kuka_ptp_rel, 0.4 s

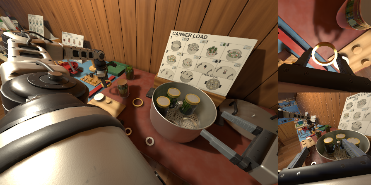R joints 49 55 -68 128 -73 19 -43, 358 5 253, 17 97 -18, 99 -17 0, 105. L joints 60 98 -87 80 99 -65 124, 269 631 83, 0 0 -100, -58 -81 0, 72. Torso joints 422. Base. Head 49 45. Camera 94 61 518, 47 53 -70, 75 -66 0

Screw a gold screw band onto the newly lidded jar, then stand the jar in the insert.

R: PTP_REL {A1 -0.08, A2 -0.05, A3 0.01, A4 -0.08, A5 0.05, A6 0.01, A7 -0.13}
L: PTP_REL {A1 8.79, A2 0.65, A3 6.96, A4 11.67, A5 -5.74, A6 -14.42, A7 17.89}
L: GRIP(62.2)
